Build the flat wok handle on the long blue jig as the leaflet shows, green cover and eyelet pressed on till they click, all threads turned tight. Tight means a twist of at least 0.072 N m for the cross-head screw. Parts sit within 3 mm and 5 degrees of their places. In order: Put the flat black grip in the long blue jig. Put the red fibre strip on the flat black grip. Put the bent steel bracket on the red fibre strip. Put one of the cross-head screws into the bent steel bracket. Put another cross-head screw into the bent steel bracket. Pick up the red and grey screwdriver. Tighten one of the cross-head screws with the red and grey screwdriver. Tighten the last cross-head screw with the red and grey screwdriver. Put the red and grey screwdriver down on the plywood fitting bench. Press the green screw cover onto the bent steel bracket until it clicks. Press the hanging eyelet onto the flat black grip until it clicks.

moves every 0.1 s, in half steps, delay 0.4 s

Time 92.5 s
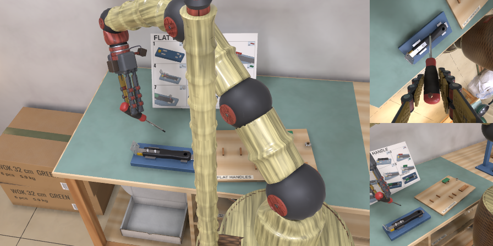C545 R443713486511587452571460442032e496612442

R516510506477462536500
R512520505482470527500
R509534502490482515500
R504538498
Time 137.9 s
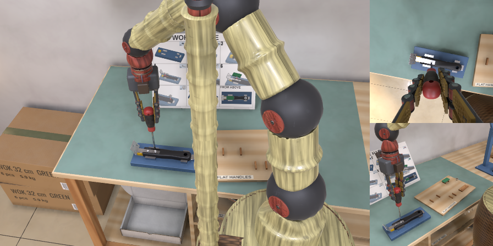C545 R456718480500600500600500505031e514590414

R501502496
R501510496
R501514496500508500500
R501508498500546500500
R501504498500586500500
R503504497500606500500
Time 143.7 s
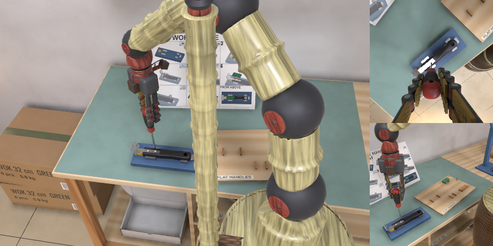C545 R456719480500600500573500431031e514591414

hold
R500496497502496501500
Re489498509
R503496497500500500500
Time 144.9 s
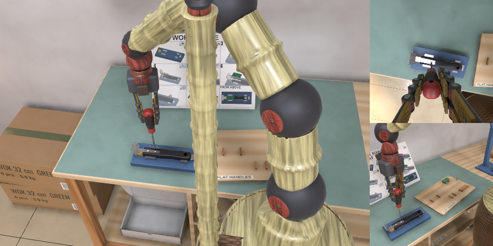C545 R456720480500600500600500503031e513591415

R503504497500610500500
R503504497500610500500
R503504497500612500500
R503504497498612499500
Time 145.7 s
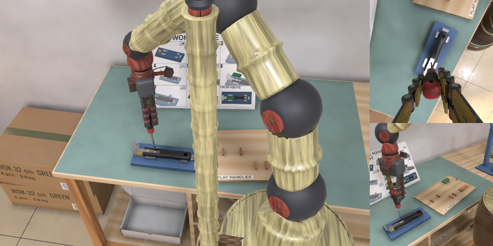C545 R456720480500600500505500400031e513591415

R504504495498610499500
R503504497498610499500
R503504497498612499500
R502504494500612500500
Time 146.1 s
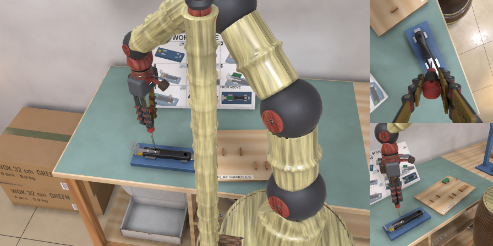C545 R456720480499600500438500422031e513591415

R502504494500612500500
R504504495500610500500
R503504497499610502500
R503504497499612502500
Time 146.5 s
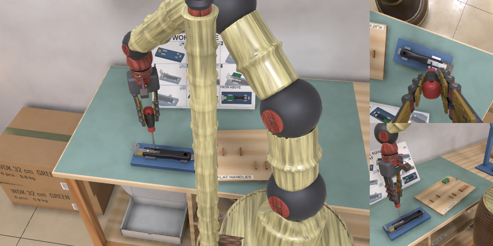C545 R456720480500600500400500503031e513591415

R501504496499612502500
R501504496499610502500
R501504496500610500500
R501504496499604502500
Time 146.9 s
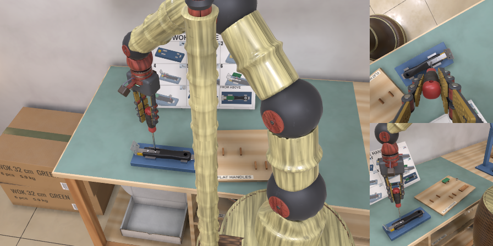C545 R456720480500600501427500568031e513591415

R503504497499566502500
R503504497499524502500
hold
hold
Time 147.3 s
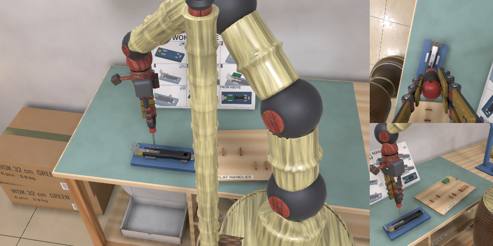C545 R456720480500600500500500600031e513592415

R501494496
R501486496500492500500
R503484497500454500500
R503488497499414502500
R501494498499396502500
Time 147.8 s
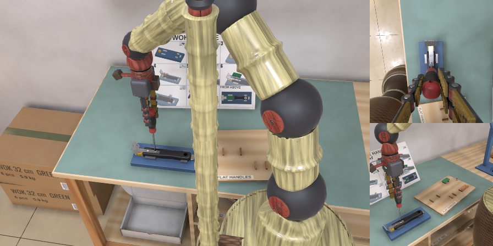C545 R456720480500600500519500598031e513591415

R501496498500392500500
R501498498500390500500
R501496498500390500500
R503496497502390501500
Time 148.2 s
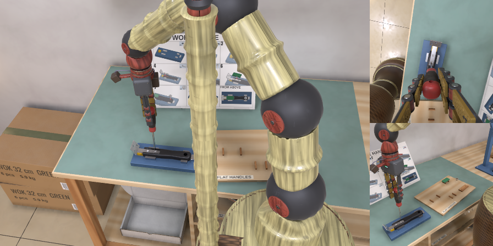C545 R456719480500600500476500597031e514591414

R503496497502390501500
R503496497500390500500
R501496498500390500500
R501496498500390500500
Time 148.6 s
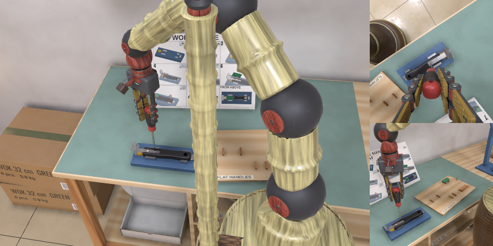C545 R456719480500600500413500549031e514591414

R501496498500390500500
R501496498500390500500
R503496497500390500500
R503496497502390501500
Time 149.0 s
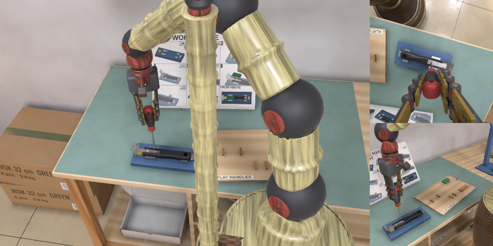C545 R456719480500600500405500469031e514591414

R503496497502390501500
R503496497500390500500
R501496498500390500500
R501496498500390500500
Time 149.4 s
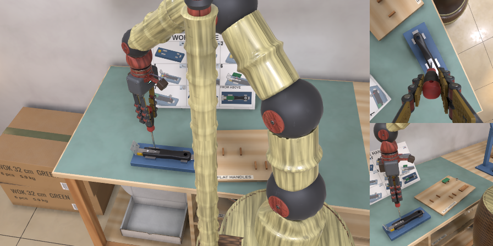C545 R456719480500600500459500409031e514591414

R501496498502390501500
R501496496502390501500
R503496497500392500500
R501496498500390500500
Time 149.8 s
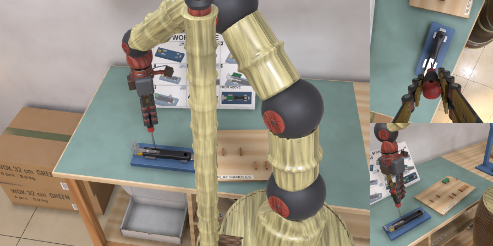C545 R456719480500600500529500404031e514591414

R501498498500398500500
R503506497500436500500
R503514497502484501500
R501510498502542501500
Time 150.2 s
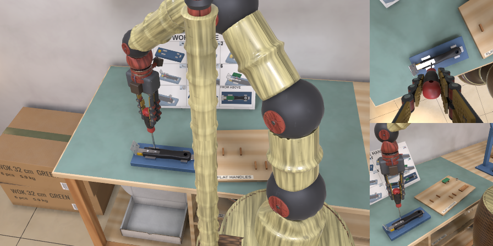C545 R456719480500600500590500457031e514591414

R503506497500588500500
R501506498500608500500
R501504498500612500500
R503504497500612500500
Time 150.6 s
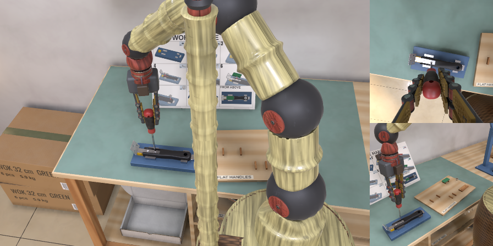C545 R456720480500600500600500499031e514592415

R503504497500612500500
R503504497500612500500
R503504497500612500500
R503504497500612500500
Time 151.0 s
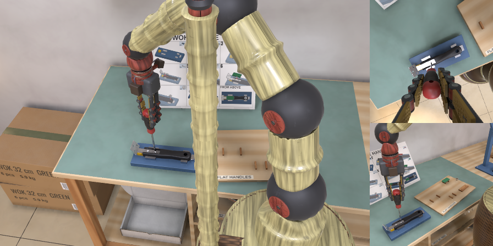C545 R456720480500600500577500436031e514592415

R503504497500612500500
R503504497500612500500
R503504497500612500500
R503504497500612500500
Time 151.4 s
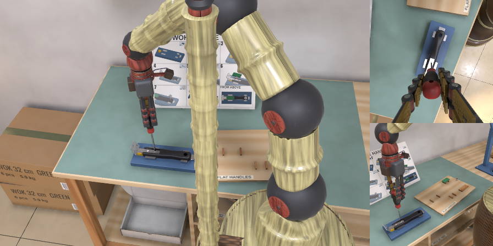C545 R456720480500600500495500400031e514592415

R503504497500612500500
R503504497500612500500
R504504495500612500500
R504504495500612500500
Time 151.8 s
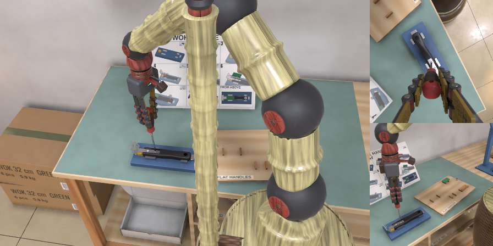C545 R456720480500600500430500429031e514592415

R503504497500612500500
R503504497499612502500
R503504497499612502500
R501504496500612500500
